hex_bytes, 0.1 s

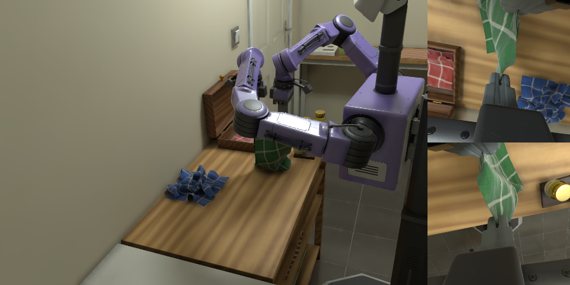R 207 608 1372, -2 100 7, 41 -5 91, 2. L 115 608 1414, 7 100 2, -41 5 -91, 2. Base. Camera 1642, -3 45 89, 100 7 0

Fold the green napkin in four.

7FD79786D800800800F677FC87186D800800800FFF800800800
